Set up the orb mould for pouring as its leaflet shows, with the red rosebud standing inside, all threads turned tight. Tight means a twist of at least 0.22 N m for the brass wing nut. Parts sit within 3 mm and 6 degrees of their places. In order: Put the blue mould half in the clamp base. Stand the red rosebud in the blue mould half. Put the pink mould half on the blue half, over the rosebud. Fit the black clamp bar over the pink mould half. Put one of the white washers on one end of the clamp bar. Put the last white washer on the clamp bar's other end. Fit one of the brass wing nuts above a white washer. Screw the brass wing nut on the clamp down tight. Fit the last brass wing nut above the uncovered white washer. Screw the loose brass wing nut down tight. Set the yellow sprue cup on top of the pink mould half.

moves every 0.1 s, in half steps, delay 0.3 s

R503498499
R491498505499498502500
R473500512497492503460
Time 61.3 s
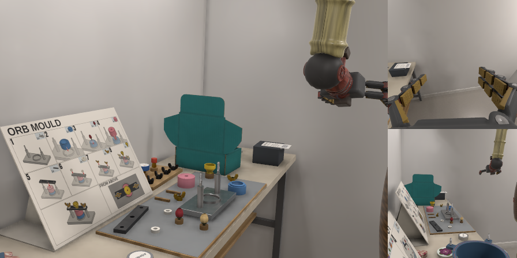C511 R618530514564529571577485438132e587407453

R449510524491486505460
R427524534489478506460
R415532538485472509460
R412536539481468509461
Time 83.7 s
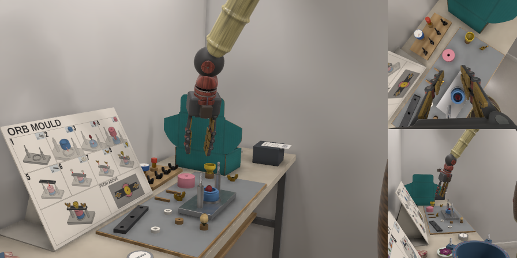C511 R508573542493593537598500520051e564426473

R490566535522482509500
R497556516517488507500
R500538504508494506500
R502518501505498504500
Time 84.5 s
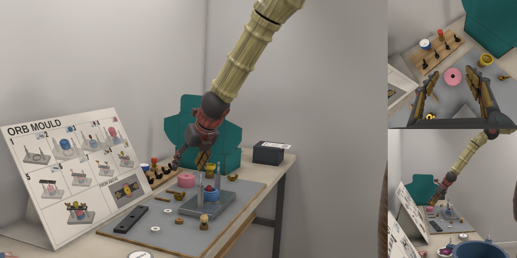C511 R502593558475579556591500541074e568456474

R504524502498500499500
R504532500
R503528499
R503520497
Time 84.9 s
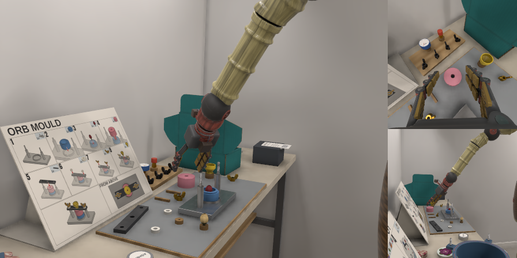C511 R502593559474578556591500541074e568457474

R503510497
R505502498
R505500498
hold
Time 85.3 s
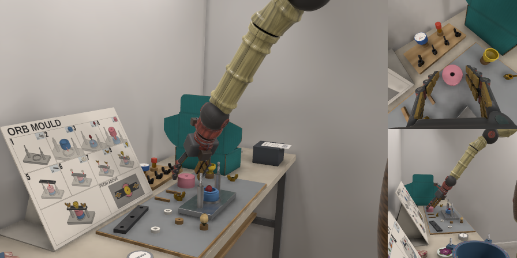C511 R502600559475579556591500541074e567463475

R503496499500500500481
hold
hold
hold
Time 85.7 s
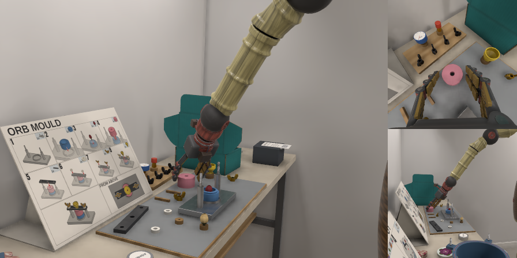C511 R502601559475579556591500541074e567463475

hold
hold
hold
hold
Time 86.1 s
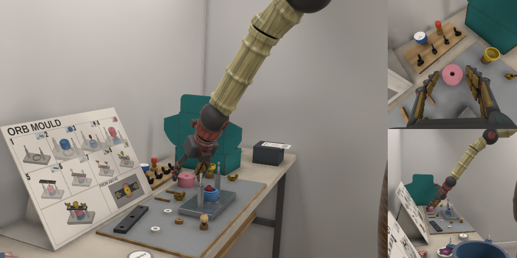C511 R502601559475579556591500541072e567463475

hold
hold
hold
hold
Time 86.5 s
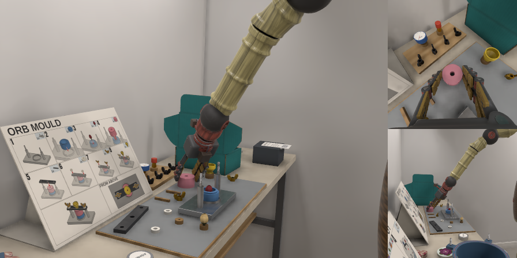C511 R502601559475579556591500541057e567463475

R503478497
R501458492502502501500
R491434475502506501500
R489424450500510500500
R496426429499512502500
R513440414500514500500
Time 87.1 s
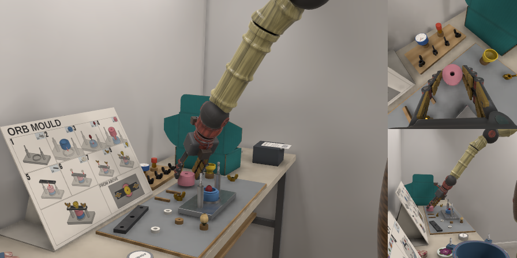C511 R501597558475579556591500541057e567460474

R530454409500514500500
R541462409498516499500
R554476410498516499500
R558486414500514500500
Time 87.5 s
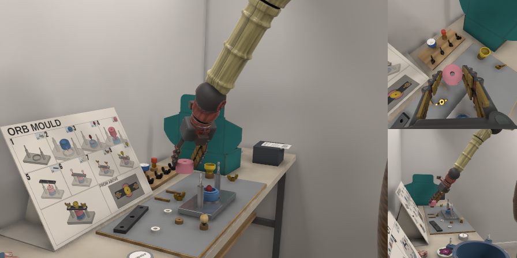C511 R501582542480579559595500532056e566442461

R559500423500512500500
R553510438500510500500
R537526459498508499500
R522536479e480526502
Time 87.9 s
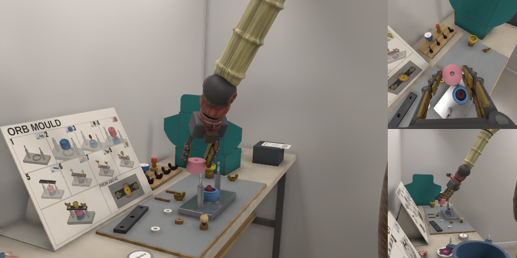C511 R510578526485579560597500523057e569436453

R508536492e478528510
R503528497
R503512497
hold
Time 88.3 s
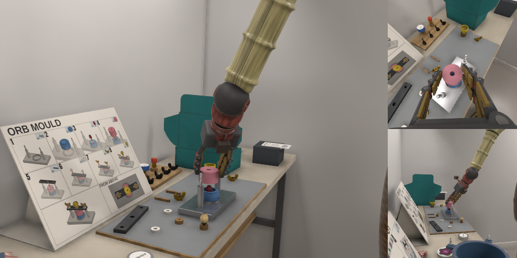C511 R518584516489579560598500518057e569438449

hold
R504496500
hold
hold
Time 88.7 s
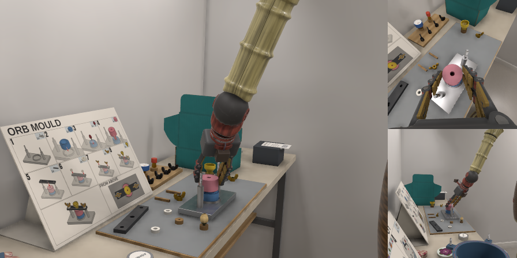C511 R518587516489579560598500518057e568440449

R502498501
hold
hold
hold
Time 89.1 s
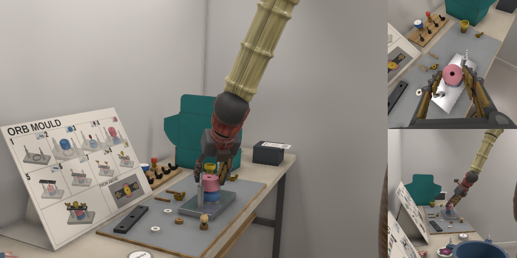C511 R518588516489579560598500518057e568440450

R504494500
R506494501
hold
hold
hold
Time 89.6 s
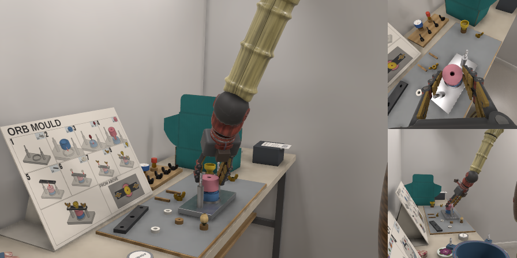C511 R518588517489579560598500518056e568440450

hold
hold
R503494499
hold
hold
R505496498
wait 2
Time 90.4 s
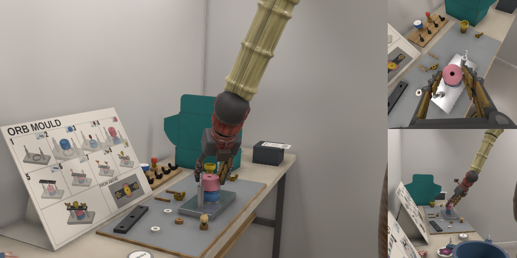C511 R518587517489579560598500518056e569440450

R503500499
R504504500498502499500
R504504500
R502500501500500500500
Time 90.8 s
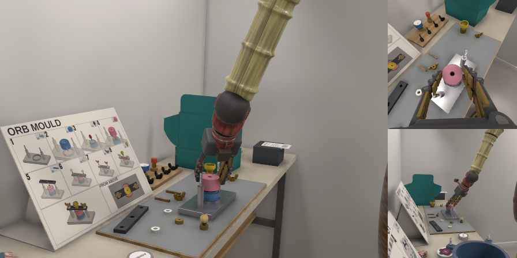C511 R518587516489579560598500518057e569440450

R503500499
hold
R503500499
hold
